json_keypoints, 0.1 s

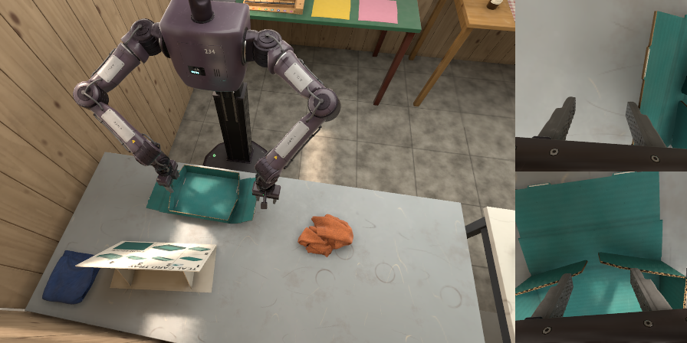R 434 -151 75, 0 0 -100, -100 5 0, 70. L 451 281 80, 0 0 -100, -4 -100 0, 62. Base. Camera 924 356 1231, -46 -10 -88, -17 99 -3
{"right": {"points": [434.4, -151.3, 195.4, 479.0, -153.2, 75.2, 388.8, -149.0, 75.7]}, "left": {"points": [451.1, 281.4, 200.0, 449.7, 240.6, 80.0, 452.8, 322.0, 79.9]}, "base": [0.0, 0.0, 0.000]}

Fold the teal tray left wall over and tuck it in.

{"right": {"points": [434.6, -150.8, 187.4, 479.5, -152.5, 67.1, 388.3, -148.1, 67.7]}, "left": {"points": [451.8, 278.8, 202.1, 450.2, 237.9, 82.2, 453.4, 319.5, 82.1]}, "base": [-0.1, 0.0, 0.000]}
